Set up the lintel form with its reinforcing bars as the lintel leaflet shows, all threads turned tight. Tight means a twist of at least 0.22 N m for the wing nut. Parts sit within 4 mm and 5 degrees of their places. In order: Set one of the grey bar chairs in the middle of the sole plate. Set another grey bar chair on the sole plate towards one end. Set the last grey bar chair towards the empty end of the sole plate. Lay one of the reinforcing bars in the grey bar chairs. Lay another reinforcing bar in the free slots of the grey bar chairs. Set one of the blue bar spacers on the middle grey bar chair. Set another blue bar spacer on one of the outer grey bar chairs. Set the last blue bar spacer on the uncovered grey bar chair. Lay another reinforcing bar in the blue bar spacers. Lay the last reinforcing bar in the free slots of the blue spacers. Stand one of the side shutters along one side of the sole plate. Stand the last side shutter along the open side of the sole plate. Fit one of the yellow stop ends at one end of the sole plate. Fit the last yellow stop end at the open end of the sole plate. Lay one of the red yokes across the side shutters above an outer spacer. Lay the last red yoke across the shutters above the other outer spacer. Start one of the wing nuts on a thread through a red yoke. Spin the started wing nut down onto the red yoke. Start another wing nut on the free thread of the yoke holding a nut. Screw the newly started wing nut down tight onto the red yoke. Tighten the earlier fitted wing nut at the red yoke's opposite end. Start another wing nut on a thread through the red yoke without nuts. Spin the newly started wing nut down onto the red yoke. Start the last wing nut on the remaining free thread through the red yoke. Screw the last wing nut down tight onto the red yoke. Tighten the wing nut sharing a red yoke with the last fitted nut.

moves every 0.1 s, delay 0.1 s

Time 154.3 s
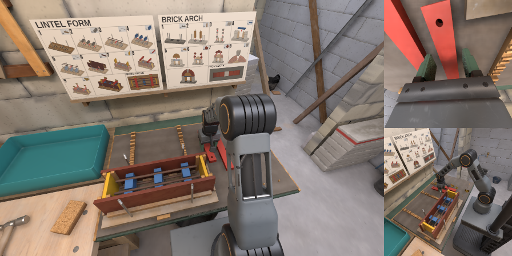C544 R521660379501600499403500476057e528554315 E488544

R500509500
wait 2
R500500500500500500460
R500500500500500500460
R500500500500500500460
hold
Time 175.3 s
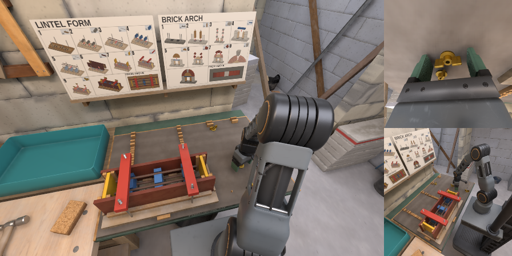C544 R559663354500600499414500449074e544547303 E488544

R500499501500500500460
R500500500
R500500500500500500460
R500500500500500500460
R500500500500500500460
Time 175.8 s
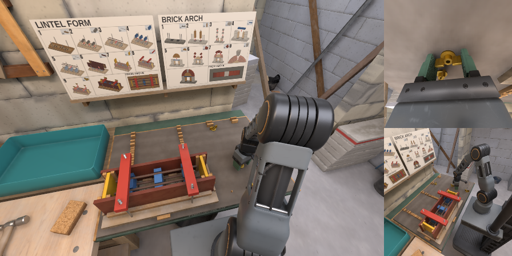C544 R559663354500600499414500449052e544547303 E488544

R500500500500500500490
R500500500500500500490
R500500500500500500490
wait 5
R500489500500498500500
R499476500500494500500
R494462500500482500500
R487454500500470500500
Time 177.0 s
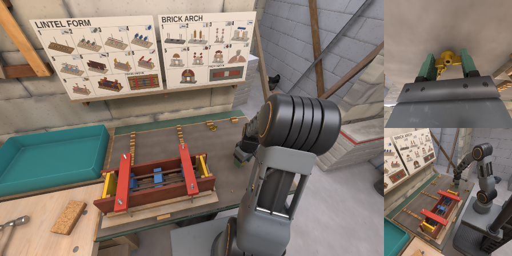C544 R559656354500600500418500442051e543545299 E488544

R475452499500463500500
R464454499500461500500
R456459499500465500500
R451463499499468500500
R448468499499471501500
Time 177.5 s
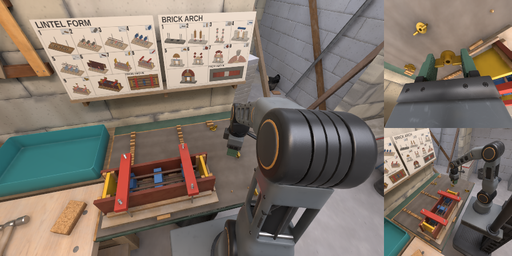C544 R538629354501600500477500403051e535539280 E488544

R446470499500474501500
R445473498500478501500
R444475498500481500500
R444477499500486500500
R445479499499491501500
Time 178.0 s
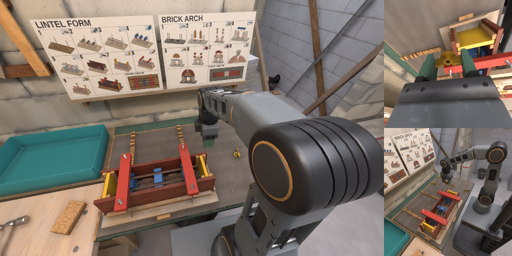C544 R512615353501600500515500401051e532538275 E488544

R452485499499496501500
R461492500500499501500
R475500500
R488507500
R496506500
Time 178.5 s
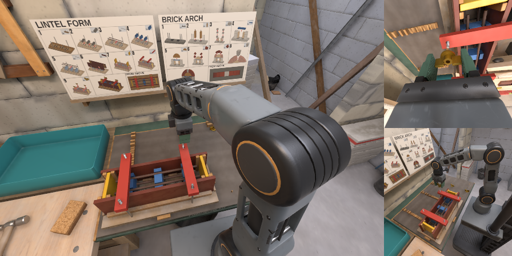C544 R492611353501600500521500402051e528539279 E488544

R499502500500500500500
hold
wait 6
R500505500
R501511500
R501515501
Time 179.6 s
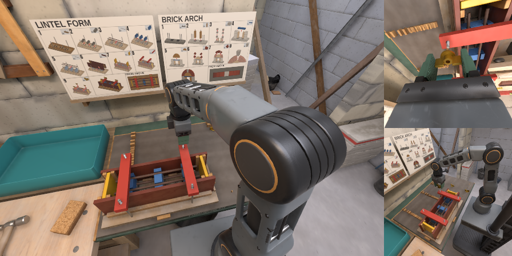C544 R491613353500600500521500402051e527539280 E488544

R500516501
R500513500
R500508499
R500505500
R500505500500504499500
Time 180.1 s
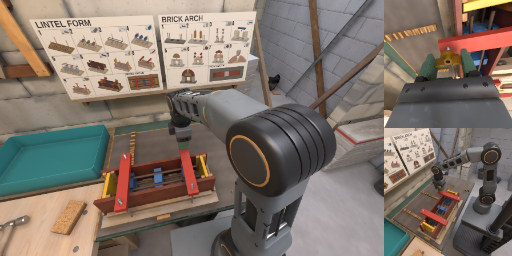C544 R491620353500600500521500402051e526539282 E488544

R500503500499524499500
R500502500500546500500
R500502501500556500500
R500502501499559500500
R501502501500559500500
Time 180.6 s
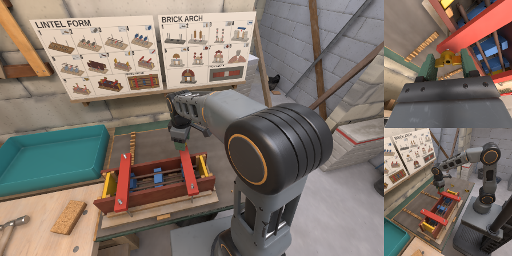C544 R491621353501600499454500411051e526540283 E488544

R501502500500559500500
R501502500500559500500
R501502500500559500500
R501502500500559500500
R501502500500560500500
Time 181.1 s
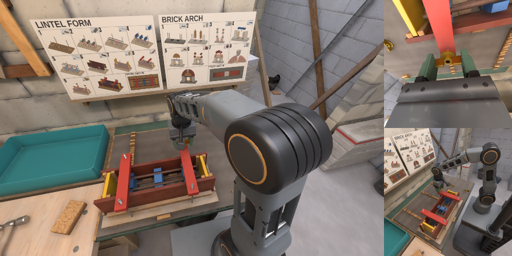C544 R491621353501600499400501501051e526540283 E488544

R501502500500559500500
R501502500500559500500
R501502500500559500500
R501502500500555500500
R501502500500534500500
